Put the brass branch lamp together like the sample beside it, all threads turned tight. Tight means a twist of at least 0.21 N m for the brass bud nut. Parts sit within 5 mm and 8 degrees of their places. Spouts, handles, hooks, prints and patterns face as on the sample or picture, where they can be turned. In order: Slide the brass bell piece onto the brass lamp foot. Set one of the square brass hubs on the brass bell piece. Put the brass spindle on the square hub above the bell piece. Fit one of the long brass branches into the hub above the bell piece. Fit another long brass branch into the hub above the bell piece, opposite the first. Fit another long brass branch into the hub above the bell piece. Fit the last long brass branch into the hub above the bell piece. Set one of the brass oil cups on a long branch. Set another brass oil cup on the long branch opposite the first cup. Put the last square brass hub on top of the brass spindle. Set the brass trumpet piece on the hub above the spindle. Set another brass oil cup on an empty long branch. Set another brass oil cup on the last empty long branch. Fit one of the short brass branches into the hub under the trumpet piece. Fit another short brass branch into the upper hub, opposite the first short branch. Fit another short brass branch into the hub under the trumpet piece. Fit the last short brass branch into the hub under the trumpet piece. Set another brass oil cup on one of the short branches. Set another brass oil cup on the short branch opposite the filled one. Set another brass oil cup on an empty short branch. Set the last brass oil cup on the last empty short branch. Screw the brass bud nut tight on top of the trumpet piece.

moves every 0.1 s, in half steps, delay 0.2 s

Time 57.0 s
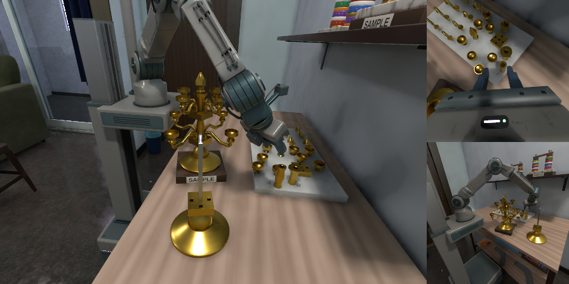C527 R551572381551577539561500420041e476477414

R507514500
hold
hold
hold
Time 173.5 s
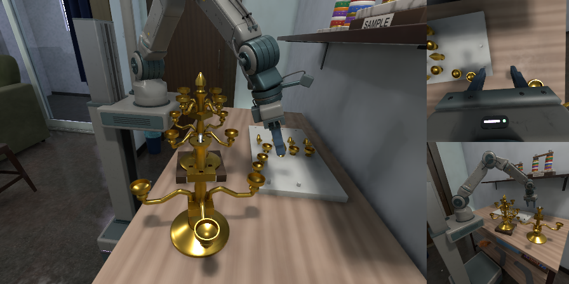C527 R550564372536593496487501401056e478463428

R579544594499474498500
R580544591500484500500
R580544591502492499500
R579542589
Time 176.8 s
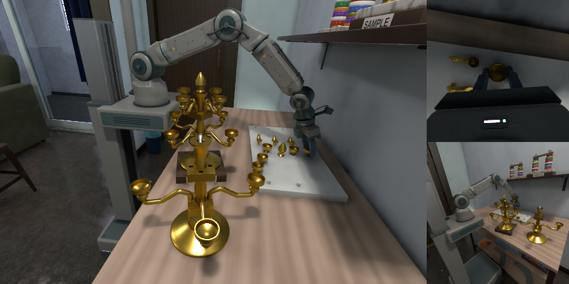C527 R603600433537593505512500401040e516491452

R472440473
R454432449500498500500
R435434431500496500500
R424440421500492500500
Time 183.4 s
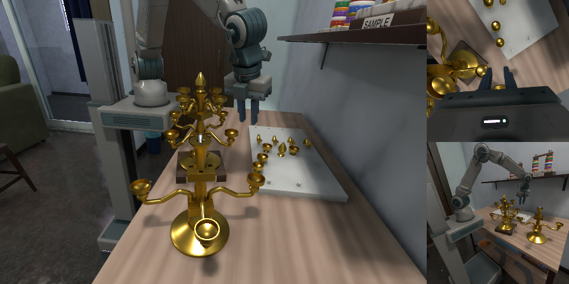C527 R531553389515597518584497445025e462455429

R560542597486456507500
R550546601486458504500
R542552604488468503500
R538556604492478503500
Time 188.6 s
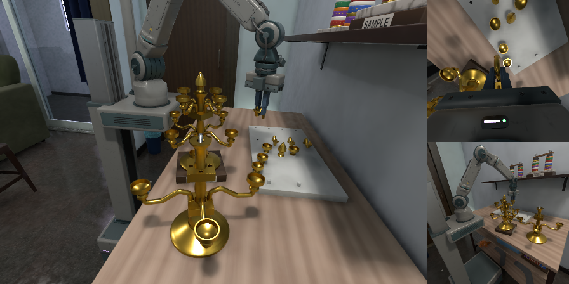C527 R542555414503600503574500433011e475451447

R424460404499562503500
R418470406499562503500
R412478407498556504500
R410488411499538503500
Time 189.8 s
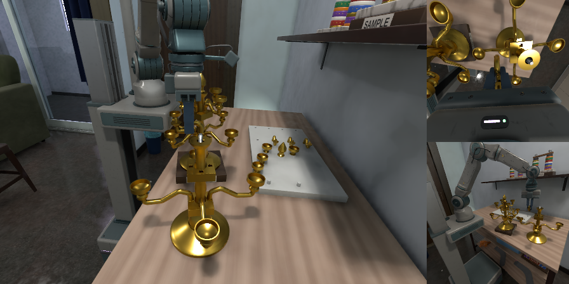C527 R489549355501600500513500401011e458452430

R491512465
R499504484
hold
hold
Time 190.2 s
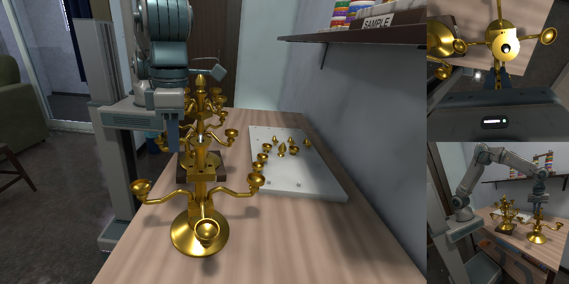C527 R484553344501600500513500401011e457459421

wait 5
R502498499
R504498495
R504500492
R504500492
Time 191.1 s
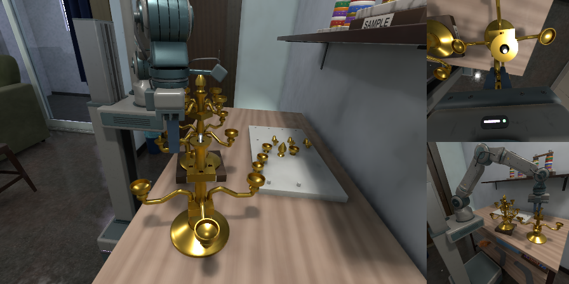C527 R484553344501600500513500401011e457460420

R504500492
R505500489
R505502489
R503504493
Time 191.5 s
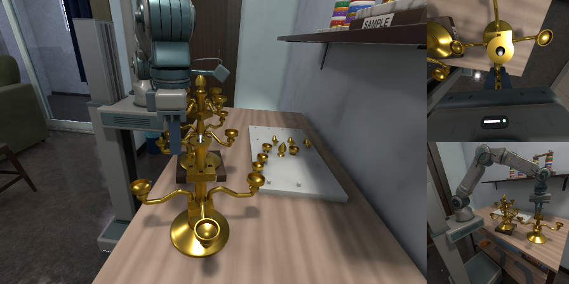C527 R485553343501600500513500401011e458461419

R502506496498502501500
R502508499
R500510500
R497510499
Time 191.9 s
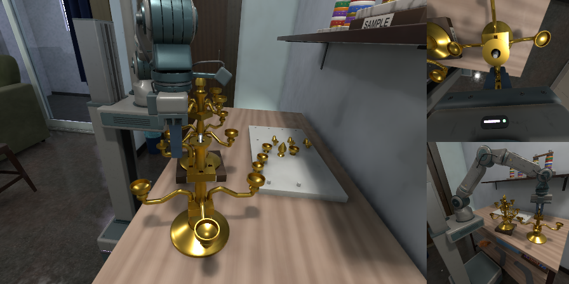C527 R486554341501600500513500401011e459463418

R500510500
R500510500
R500510500
R500510500502500499500
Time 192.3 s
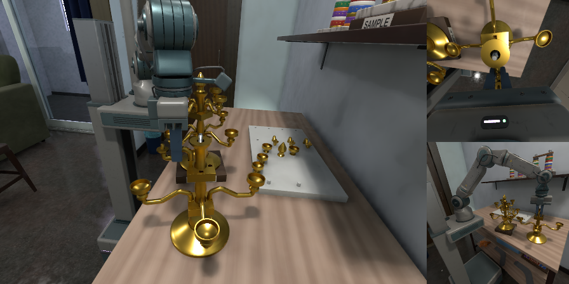C527 R486556341500600499512499401011e459463417

R500510500501500497500
R500510500499500496500
R500506500499500496500
hold
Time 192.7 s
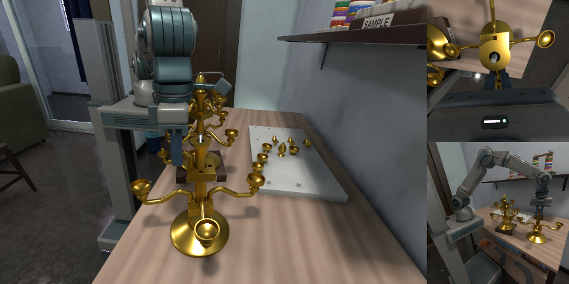C527 R486559341501600500512500401011e459464416

hold
R500500500500500500514
hold
hold
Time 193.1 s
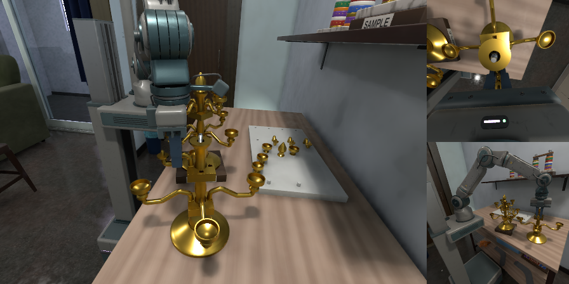C527 R486559341503600500512500401011e458464416

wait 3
R500488500
R501472502
R501452502
R503438505
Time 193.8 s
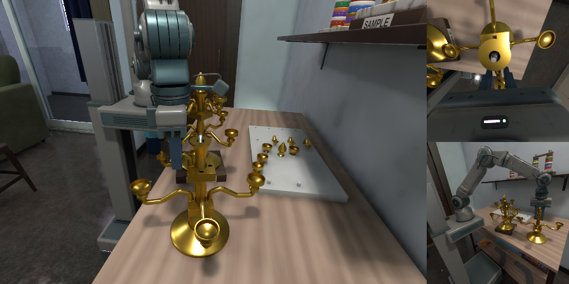C527 R486559341503600500512500401025e458464416

R517422518
R535416534
R559434559500502500500
R575462580500508500500
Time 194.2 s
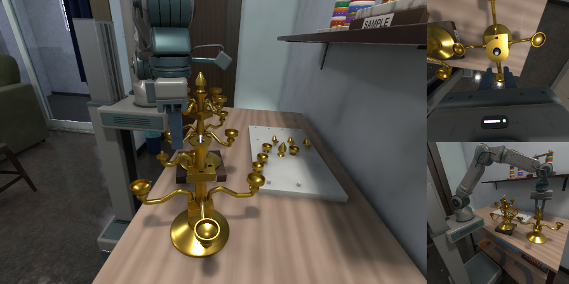C527 R487546342503600500512499401025e457459421

R582492592501522502500
R583514596501538502500
R580530596501550502500
R576538596502558503500
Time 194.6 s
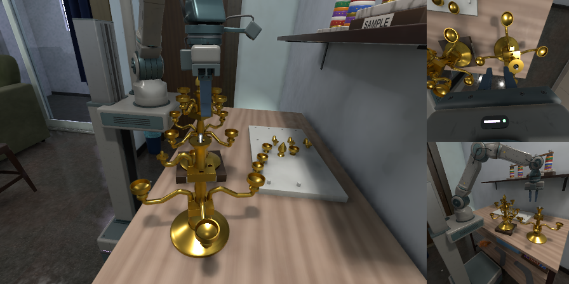C527 R502537358503600500505499400025e461452432

R572544598502560503500
R570550598502560503500
R569552596502560503500
R567554597502562503500
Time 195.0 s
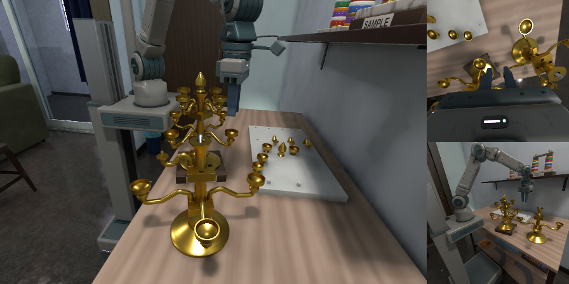C527 R518545379501600500465500406025e469450442

R565556598501562502500
R564558599501560502500
R562560598504560502500
R564560597504560502500
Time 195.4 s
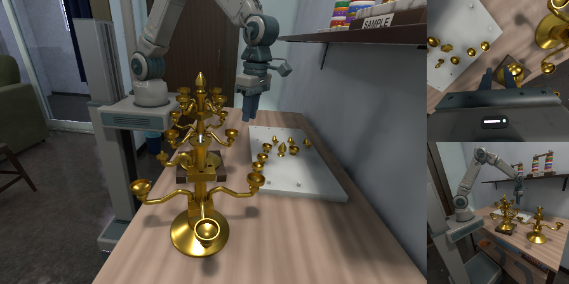C527 R532556400499600501428500431025e479451451

R564560597503560501500
R564558599503560501500
R564558599504558499500
R567558597503554498500
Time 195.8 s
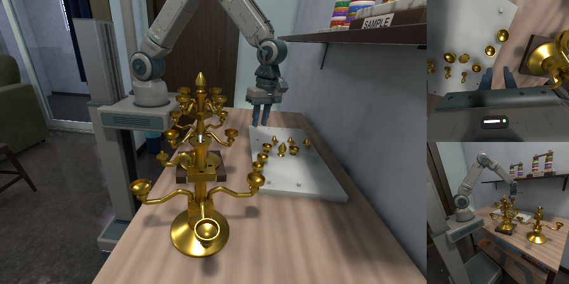C527 R546569421499600504405500468025e491457459

R569556596502540499500
R569552593502526499500
R565546584
R557536568
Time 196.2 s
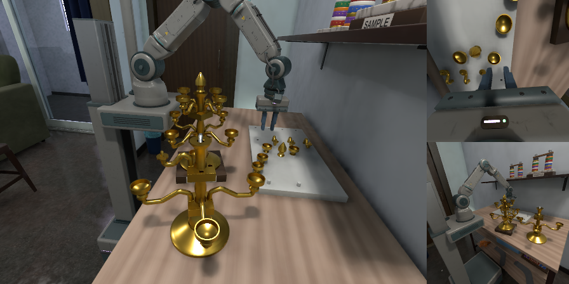C527 R560582442501600507400500505025e502464469

R541524547500500500500
R526514528
R513506513
hold
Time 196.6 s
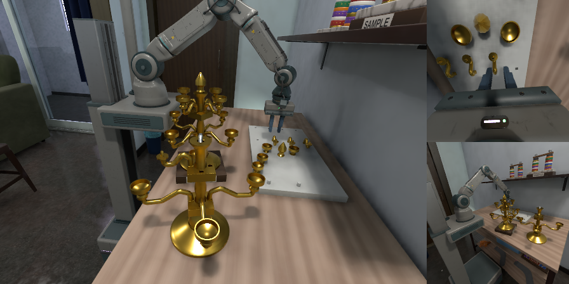C527 R572590457501600507401500510025e510473477

hold
hold
hold
hold
R499500498
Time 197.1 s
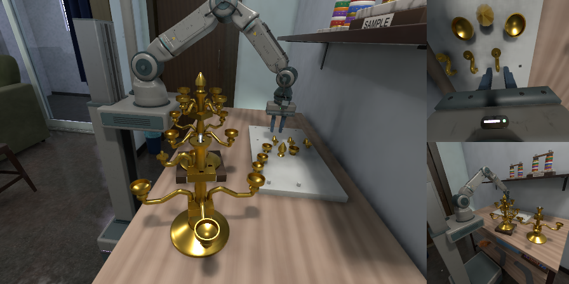C527 R573590458501600507401500510025e511474477

hold
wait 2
R499508498
R501518497
R501532497
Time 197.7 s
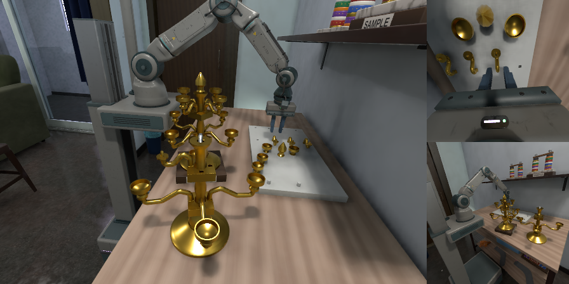C527 R573591458501600507401500510025e511474477

R502540499500502500500
R502540499
R500536500
R500526500
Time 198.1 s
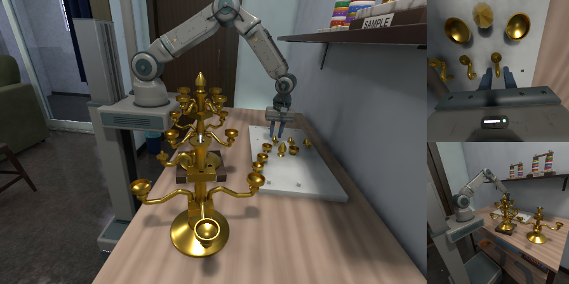C527 R573598458501600507401500511025e513478476

R500518500
R500510500
R500506500
hold
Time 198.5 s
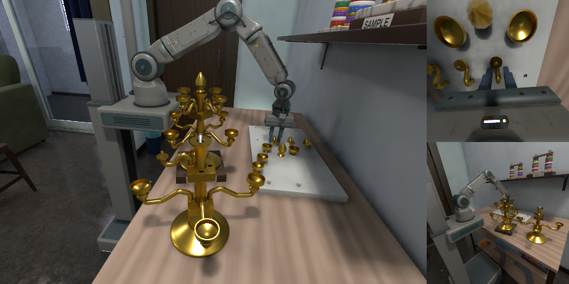C527 R573603458501600507401500511025e516481476

hold
R500500500500500500475
hold
hold
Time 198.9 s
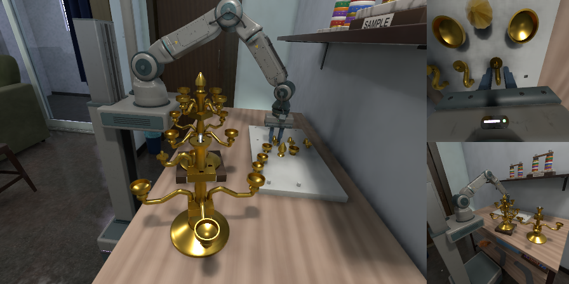C527 R574603458501600507401500511023e516482476

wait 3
R500490500
R500478500
R500466500
R496460498
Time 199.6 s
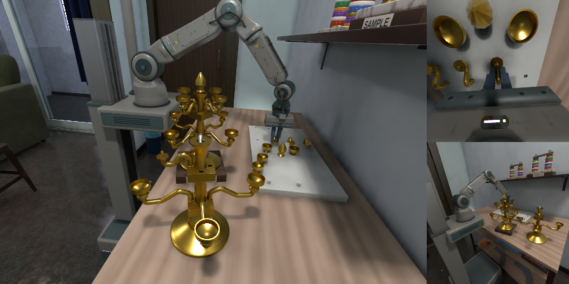C527 R574602458501600507401500511011e516482476

R486446490
R471430478500498500500
R452418460500494500500
R437416446500484500500
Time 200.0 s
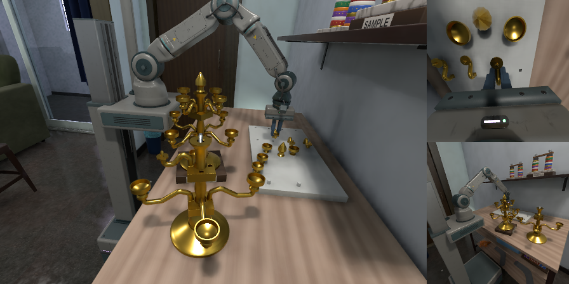C527 R572592456501600507401500511011e512476476

R431418433498468501500
R430424424498450501500
R431430418498440501500
R433434413498436501500
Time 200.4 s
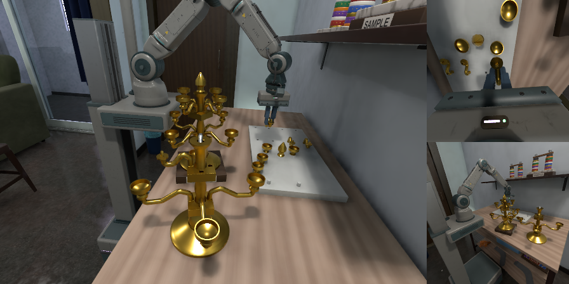C527 R559575444501600506400501494011e500462472

R435440406497436499500
R439444401497434499500
R443450396497434499500
R448456393497434499500
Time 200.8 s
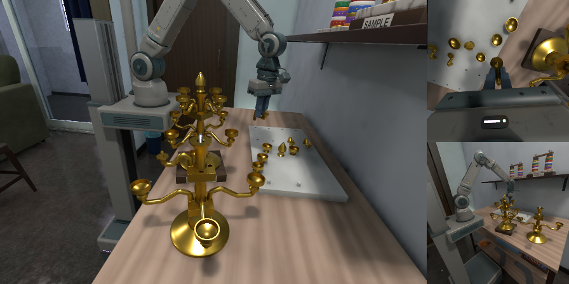C527 R545561425499600504414501449011e487453462

R452462388499434498500
R455468386499434498500
R456474383499436498500
R458480382499436498500
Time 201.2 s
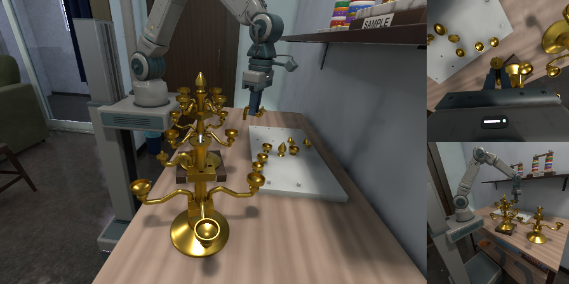C527 R534552401498600502448501415011e478450452

R459488381499436498500
R459496381499438498500
R456504383499452498500
R452510388499468498500
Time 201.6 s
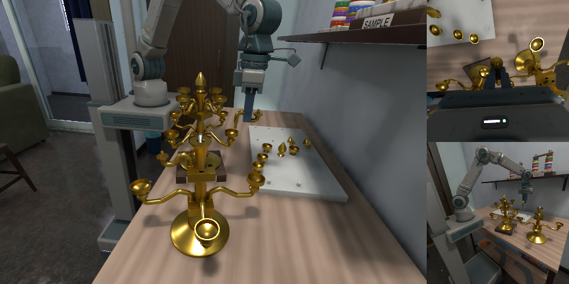C527 R525549376499600500492500400011e474454439

R452514402499484498500
R454516420
R463514448
R476508471
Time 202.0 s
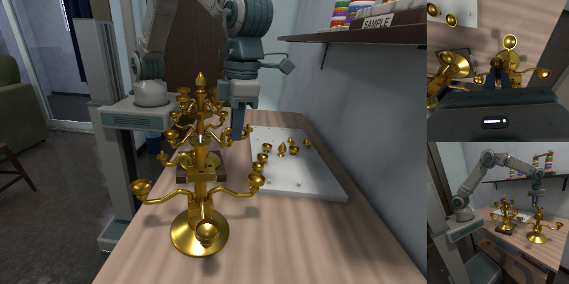C527 R515551353500600500512500401011e471462425

R489502488
hold
hold
hold
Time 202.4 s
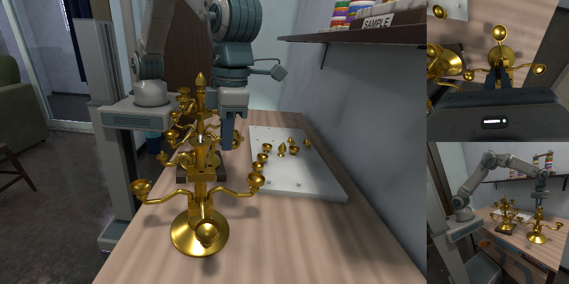C527 R511553347500600500512500401011e469466420

hold
hold
R499500503
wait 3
R501500497
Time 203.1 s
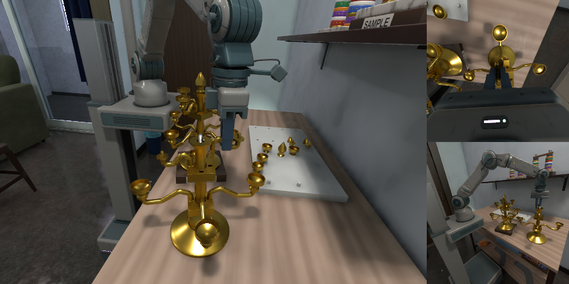C527 R511553348500600500512500401011e470465420

R498500494
R497500492
R496500491
R498502489
R498502489
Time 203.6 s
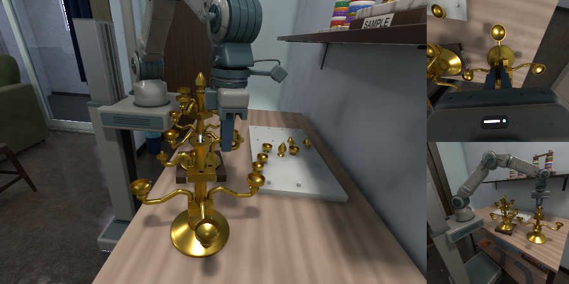C527 R511553347500600500512500401011e470466419

R497502492
R497504492
R498506494
R499510498
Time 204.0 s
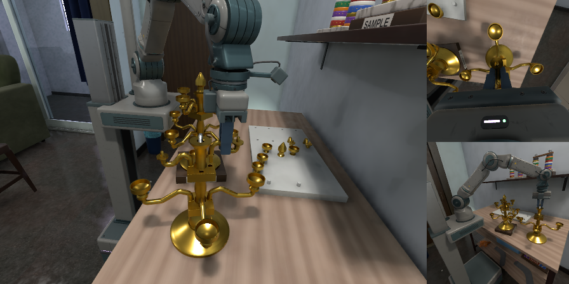C527 R510553345500600500512500401011e470468418

R500510500
R500510500
R500510500
R499510503
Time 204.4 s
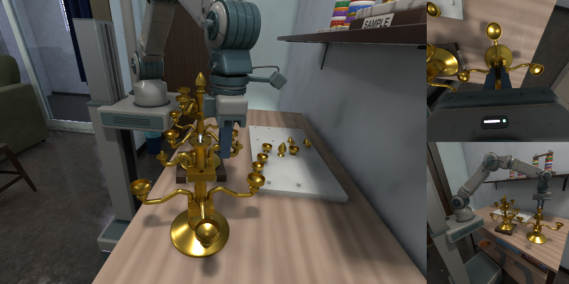C527 R510556344500600500512499401011e470469417

R499508503501500502500
R500510500
R500510500499500503500
R500510500501500504500
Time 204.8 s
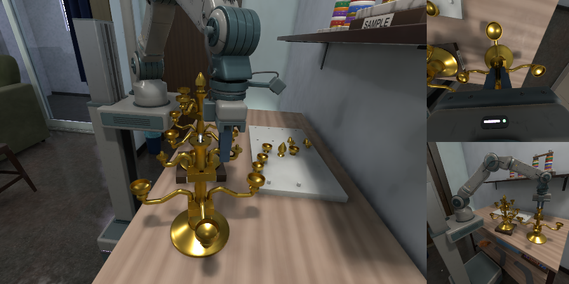C527 R510558344500600500512500401011e470469417

R501506502
R500504500499500503500
hold
R500500500
